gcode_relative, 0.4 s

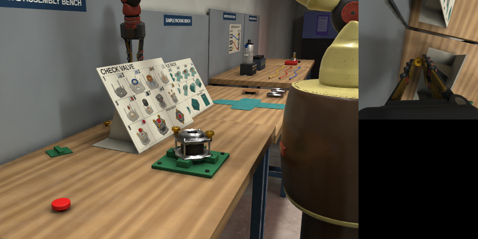R 725 -471 229, 0 -14 -99, -100 8 -1, 23. Base. Camera 424 966 390, 8 -96 -26, -100 -8 0

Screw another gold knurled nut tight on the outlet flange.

G91 G1 X-27.1 Y40.3 Z97.7 A0.0 B0.0 C0.0 S0.1
